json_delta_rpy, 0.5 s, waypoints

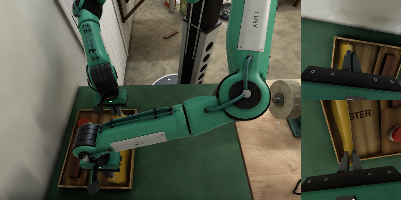R 563 154 110, 9 10 -99, 74 -67 0, 9. L 717 328 109, 15 18 -97, 74 -67 -1, 3. Base. Camera 629 514 732, -28 -43 -86, -76 64 -7

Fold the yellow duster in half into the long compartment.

{"right": {"position": {"x": 38.9, "y": -35.5, "z": -51.4}, "rotation": {"roll": 0.1, "pitch": -0.6, "yaw": 0.0}, "grip": 0.04}, "left": {"position": {"x": 39.4, "y": -35.1, "z": -51.7}, "rotation": {"roll": -0.5, "pitch": 0.0, "yaw": -0.2}, "grip": 0.05}}
